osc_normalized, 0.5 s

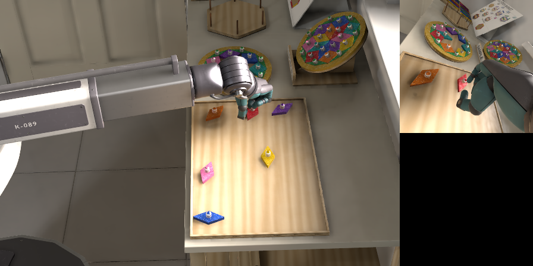R 666 385 39, 0 1 -100, 24 97 1, 7, tips 18 29 104, 18 66 105, 6 36 86, -9 31 78, -18 32 70. Camera 874 -870 1154, -19 70 -68, 97 22 -4

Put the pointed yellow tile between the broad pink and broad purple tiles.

[0.338, -0.597, -0.030, -0.001, 0.000, -0.145, 0.85, 0.000, 0.000, 0.000, 0.000, 0.000, 0.000, 0.000, 0.000, 0.000, 0.000, 0.000, 0.000, 0.000, 0.000, 0.000]
